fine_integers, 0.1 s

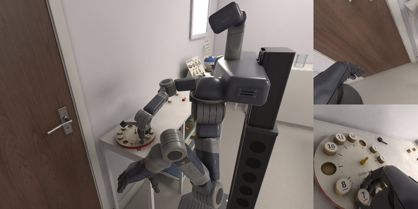R 446 80 834, 0 0 -100, 54 -84 0, 25, tips 15 27 124, 25 68 125, 6 65 125, -10 43 56, -22 41 51. L 252 427 930, 0 0 -100, -98 -20 0, 96, tips 15 12 123, 21 -106 124, 4 -106 125, -13 -107 122, -28 -104 102. Base. Camera 11 767 1430, 40 -82 -42, -91 -42 -4
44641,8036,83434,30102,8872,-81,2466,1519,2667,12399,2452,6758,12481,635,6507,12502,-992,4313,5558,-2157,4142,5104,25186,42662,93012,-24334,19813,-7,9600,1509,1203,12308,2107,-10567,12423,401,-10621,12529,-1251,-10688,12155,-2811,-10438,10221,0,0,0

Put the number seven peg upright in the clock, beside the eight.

44672,7997,83965,30103,8867,-80,2792,1519,2415,12400,2455,7006,12480,635,6757,12500,-1006,4344,5528,-2088,4051,5180,25153,42647,93023,-24333,19811,-7,9600,1509,1203,12308,2106,-10567,12423,401,-10621,12530,-1251,-10688,12155,-2811,-10438,10221,-3,-21,2
